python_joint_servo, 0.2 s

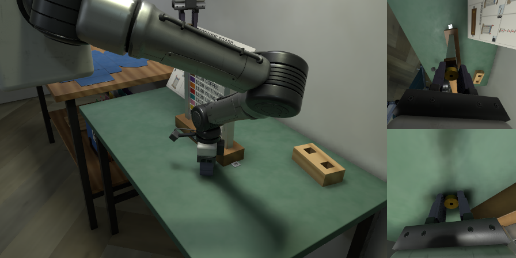R joints 68 31 -120 104 57 -57 -54, 380 -141 733, 0 0 -100, 61 79 0, 27. L joints 87 36 -82 111 90 -96 144, 477 126 1088, 0 -1 -100, 94 -34 0, 27. Torso joints 379. Camera -94 -813 1337, 46 73 -50, 85 -53 1
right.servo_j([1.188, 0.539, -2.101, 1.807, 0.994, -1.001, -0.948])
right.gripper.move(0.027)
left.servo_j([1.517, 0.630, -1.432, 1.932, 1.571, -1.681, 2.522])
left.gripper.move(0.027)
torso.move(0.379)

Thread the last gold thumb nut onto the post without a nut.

right.servo_j([1.228, 0.562, -2.093, 1.869, 1.013, -1.034, -0.947])
right.gripper.move(0.000)
left.servo_j([1.515, 0.629, -1.434, 1.931, 1.570, -1.681, 2.522])
left.gripper.move(0.000)
